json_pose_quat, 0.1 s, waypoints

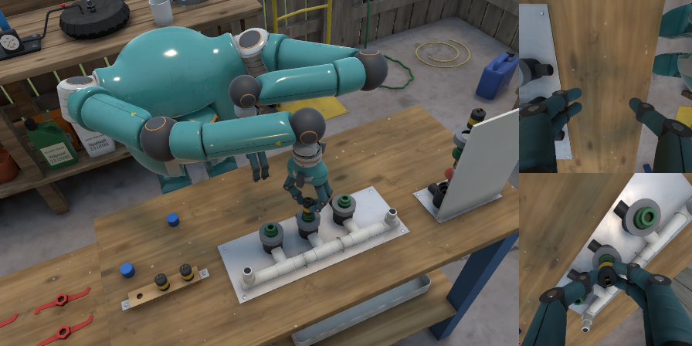R 482 190 976, 0 0 -100, 75 66 0, 16, tips 0 -16 144, 12 17 146, -12 17 146. L 307 122 969, -1 -1 -100, -100 3 1, 67, tips 0 43 145, 12 -42 147, -12 -42 147. Base. Camera 1011 -71 1725, -65 19 -73, 37 93 -9
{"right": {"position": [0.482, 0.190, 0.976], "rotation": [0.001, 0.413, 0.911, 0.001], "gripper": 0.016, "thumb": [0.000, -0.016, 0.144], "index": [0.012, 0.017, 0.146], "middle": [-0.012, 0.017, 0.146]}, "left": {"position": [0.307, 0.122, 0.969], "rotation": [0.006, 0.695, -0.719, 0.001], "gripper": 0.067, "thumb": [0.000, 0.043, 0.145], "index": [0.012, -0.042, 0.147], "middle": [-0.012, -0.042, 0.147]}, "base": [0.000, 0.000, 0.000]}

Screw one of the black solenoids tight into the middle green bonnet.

{"right": {"position": [0.481, 0.192, 0.977], "rotation": [0.001, 0.631, 0.776, 0.001], "gripper": 0.002, "thumb": [0.000, 0.014, 0.127], "index": [0.012, -0.006, 0.135], "middle": [-0.012, -0.008, 0.135]}, "left": {"position": [0.306, 0.122, 0.969], "rotation": [0.008, 0.699, -0.715, 0.004], "gripper": 0.068}}
